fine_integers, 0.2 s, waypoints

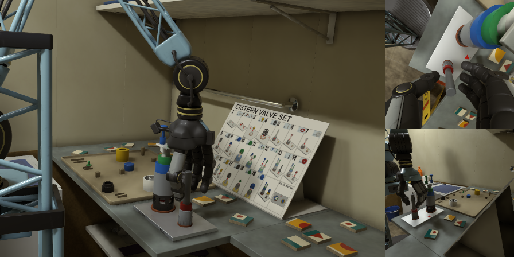R 60 -482 112, 6 -5 -100, 62 -78 8, 46, tips 0 -36 176, 30 34 178, 0 34 178, -30 34 178. Base. Camera -818 -86 447, 89 -41 -19, -40 -91 6
6021,-48226,11155,29034,10073,601,4605,0,-3571,17575,3034,3379,17787,0,3364,17832,-3034,3377,17792,0,0,0

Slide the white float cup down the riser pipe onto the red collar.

8691,-48451,14844,29582,8556,492,6691,0,-4771,17575,3034,4479,17786,0,4564,17832,-3034,4477,17792,-4,-7,2
